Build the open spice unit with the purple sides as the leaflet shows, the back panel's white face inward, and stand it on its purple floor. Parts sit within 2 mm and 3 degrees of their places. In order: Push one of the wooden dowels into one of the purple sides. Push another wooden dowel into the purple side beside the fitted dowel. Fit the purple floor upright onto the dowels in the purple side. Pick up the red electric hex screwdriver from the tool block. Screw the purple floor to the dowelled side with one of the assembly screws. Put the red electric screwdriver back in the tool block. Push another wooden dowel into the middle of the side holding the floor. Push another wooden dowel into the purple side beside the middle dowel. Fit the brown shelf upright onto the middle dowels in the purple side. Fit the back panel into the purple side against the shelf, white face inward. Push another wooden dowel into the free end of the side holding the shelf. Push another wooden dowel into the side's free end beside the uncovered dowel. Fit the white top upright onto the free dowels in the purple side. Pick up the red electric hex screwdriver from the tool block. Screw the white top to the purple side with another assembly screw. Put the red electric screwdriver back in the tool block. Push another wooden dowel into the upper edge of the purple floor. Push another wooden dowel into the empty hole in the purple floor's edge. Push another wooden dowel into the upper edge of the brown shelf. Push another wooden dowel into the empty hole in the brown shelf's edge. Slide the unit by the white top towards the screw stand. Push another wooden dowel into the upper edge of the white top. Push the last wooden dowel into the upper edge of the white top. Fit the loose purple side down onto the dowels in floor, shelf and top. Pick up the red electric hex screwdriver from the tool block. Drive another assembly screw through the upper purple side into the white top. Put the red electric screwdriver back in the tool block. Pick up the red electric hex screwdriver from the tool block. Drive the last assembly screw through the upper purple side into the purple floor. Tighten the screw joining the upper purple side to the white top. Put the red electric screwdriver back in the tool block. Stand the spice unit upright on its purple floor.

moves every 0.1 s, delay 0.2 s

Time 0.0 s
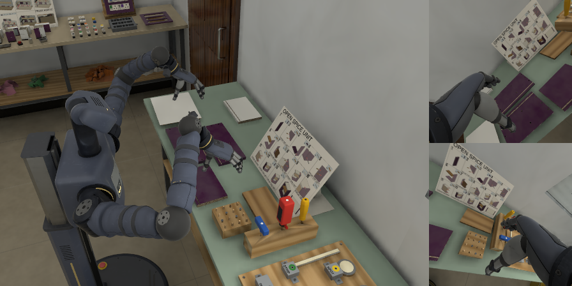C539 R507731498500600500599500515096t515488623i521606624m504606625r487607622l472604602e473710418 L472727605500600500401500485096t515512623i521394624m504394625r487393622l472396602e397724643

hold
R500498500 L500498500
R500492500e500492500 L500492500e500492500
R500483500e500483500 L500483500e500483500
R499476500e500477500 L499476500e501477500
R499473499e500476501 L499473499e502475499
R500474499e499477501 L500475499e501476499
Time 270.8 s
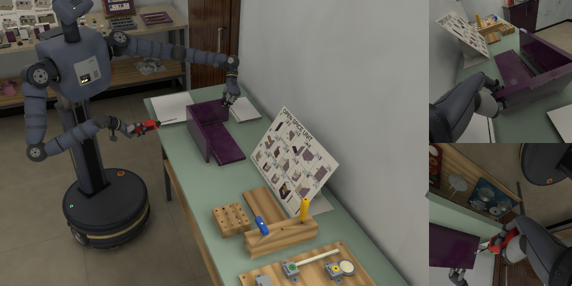C539 R414790632591501541487596525013t501535620i520542617m506585628r491590622l470572609e304783578 L513782677465593486461499592009t516466624i525442625m506442625r490457556l478458551e451740736

Re495482504 Le499487496
Re495481504 Le499487495
Re496481503 Le499487494
Re497481503 Le499487494
Ri500500501m499461487r501493500l503498500e497482503 Le499486493
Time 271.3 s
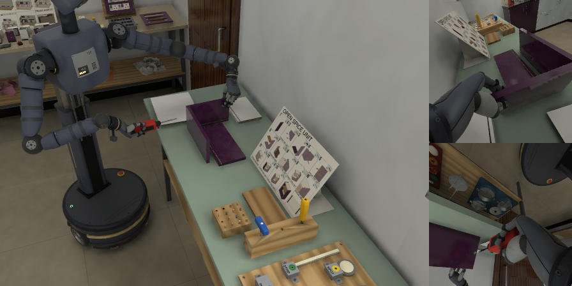C539 R414790632591501541488596525012t501535620i520540615m506585628r492590622l471573609e301773580 L513782677465593486461499592009t516466624i525442625m506442625r490457556l478458551e450733734

Re498482504 Li494525487e499486493
Re498482503 Le499486492
Re499483502 Le499488492
Rm498462488r500494500l503499500e500487502 L501501501e500491493
R500499500e500491502 Le500493495
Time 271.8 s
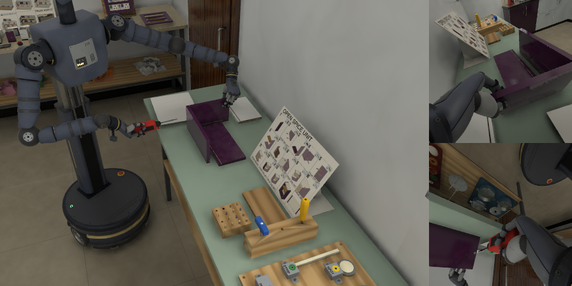C539 R414790632591501541488596525012t501535620i520541616m507585628r493590622l471573609e299763582 L513782677465593486462499592009t516466624i523442625m506442625r490457556l478458551e450726730

Re500494501
L501500501
hold
R501498501
hold
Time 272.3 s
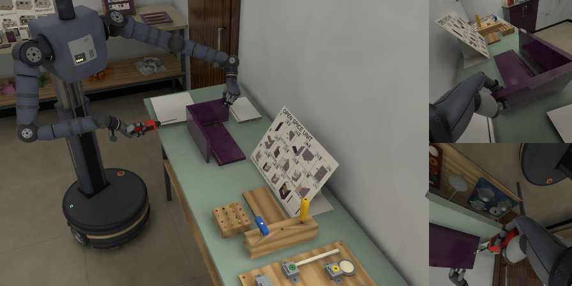C539 R414790632591501541487596525012t501535620i520541616m507585628r493591622l471574610e299759582 L513782677465593486462499592009t516466624i523442625m506442625r490457556l478458551e450722727

hold
R500498498500499500500
R500495489495495500500t507533484i500502501m498465490r500495500l503499500 Lt507456474i497523489m499522488
R498491478490491501500t506530486i500504501m499466490 Lt507459477i497522490m499520489
R494486468488489501500t505527488i500505502l504500499 L500497500501499497500t506461479i497520491m499519490
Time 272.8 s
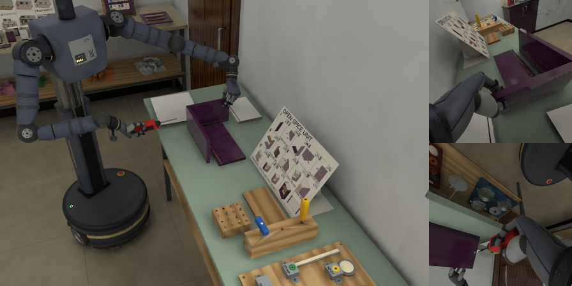C539 R414789632591502541487596525012t501535620i520541616m507585628r493591622l471574610e299759582 L513782677465593486462499592009t516466624i523442625m506442625r490457556l478458551e450722728

R490484463489489501500t505526489i500504502r501495500 L496492498502499495500t506463480i498519491m498518490
R485481459489489500500t504525490m497467491r500496500l504500500 L489483496504500491500t506463482i501518492m498518491
R481479457489490500500t504523490i500504502l504499500 L483475494505500487500t506464482i503517493m498516492
R481476454488490500500t504523491m497468491 L476471491506500485500t504464483i500515493
R483475452488489500500l504501500 L471470489506500483500t503465483
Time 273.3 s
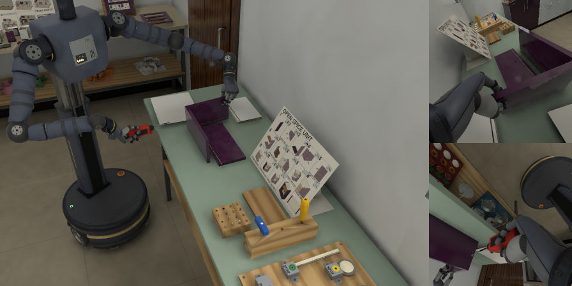C539 R409782613581514557484599499014t500535620i520544618m508585628r493591622l471575609e299746566 L511778676475596491461499592010t517467624i522443625m510442625r490457556l478458551e447722737

R491475452488489500500l504501500 L469471487506500482500
R500477456488489501500t504522491 L468474486507501483500
R510479461488489501500 L467477486507501483500
R517481464488489500500 L466479485506501483500
R520481467488489500500 L464482485507500483500
